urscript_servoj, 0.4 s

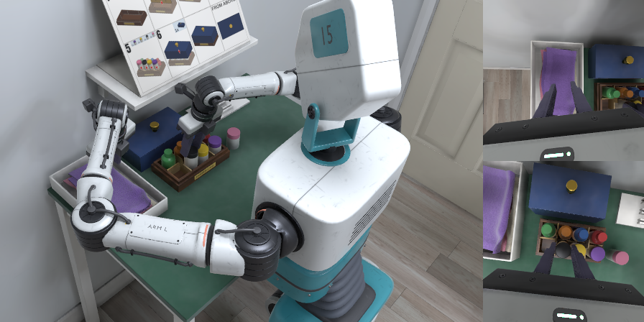R joints 75 24 -75 96 -117 95 -110, 523 -81 101, 26 -1 -97, -5 -100 0, 39. L joints 87 34 -83 85 78 -79 -122, 602 150 141, 30 -12 -95, 10 -98 15, 37. Torso joints 328. Base. Camera -263 754 1194, 41 -58 -70, -76 -64 8
servoj([1.3124, 0.4131, -1.3073, 1.6697, -2.0391, 1.6587, -1.9203]) # right
rq_move(178) # right
servoj([1.5147, 0.5916, -1.4429, 1.4756, 1.3532, -1.3739, -2.1307]) # left
rq_move(181) # left
set_torso([0.328])
set_base([0.000, 0.000, 0.0000])

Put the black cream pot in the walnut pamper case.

servoj([1.3035, 0.4147, -1.3138, 1.6707, -2.0476, 1.6489, -1.9185]) # right
rq_move(186) # right
set_base([0.000, 0.000, 0.0002])
